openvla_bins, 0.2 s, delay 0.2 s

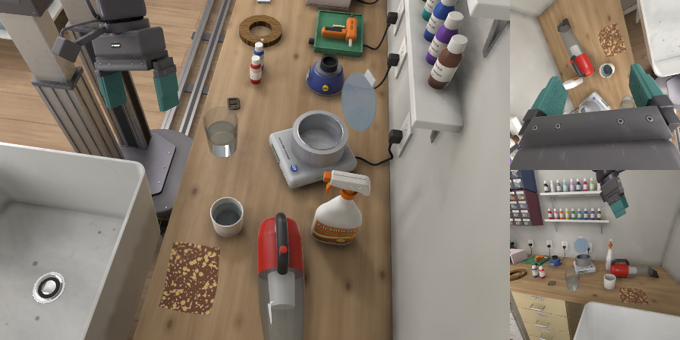R -178 -110 636, 9 90 42, -90 -10 42, 94. Camera 944, 0 -54 -84

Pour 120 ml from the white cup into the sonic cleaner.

143 124 124 113 107 113 255
